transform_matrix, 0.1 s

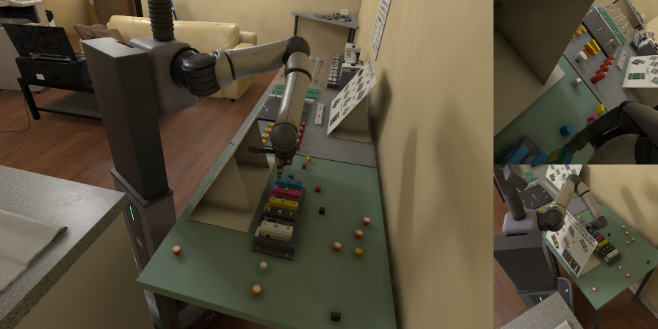R 196 -374 918, 1 0 -100, 86 51 1, 6, tips 14 26 104, 14 51 105, 5 38 53, -8 36 46. Base. Camera -425 -857 1465, 58 60 -56, 73 -69 2
matrix: -0.508 0.861 0.012 0.196 0.861 0.508 -0.003 -0.374 -0.009 0.009 -1.000 0.918; gripper: 0.006; thumb: 0.014 0.026 0.104; index: 0.014 0.051 0.105; middle: 0.005 0.038 0.053; ring: -0.008 0.036 0.046
base: 0.000 0.000 0.000

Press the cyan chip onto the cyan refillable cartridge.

matrix: -0.501 0.865 0.012 0.196 0.865 0.501 -0.004 -0.374 -0.010 0.009 -1.000 0.913; gripper: 0.000; thumb: 0.016 0.040 0.099; index: 0.016 0.036 0.100; ring: -0.008 0.036 0.047
